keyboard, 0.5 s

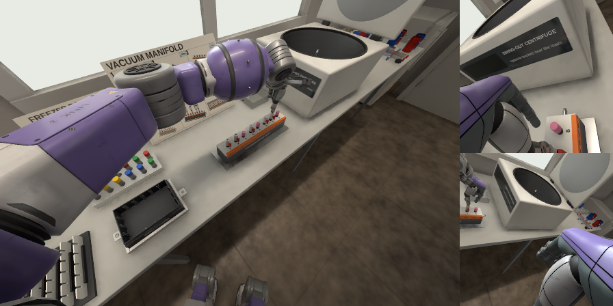R 397 130 104, 0 100 0, 21 0 98, 96, tips 15 -12 123, 21 106 124, 4 106 125, -13 107 122. L 169 366 482, 0 100 0, -39 0 -92, 13, tips 15 -27 124, 15 -66 126, 6 -44 74, -10 -40 66. Base. Head 12 54. Camera 1244, 0 81 58, 100 0 0

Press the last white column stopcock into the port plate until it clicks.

L> a6 f14 s15
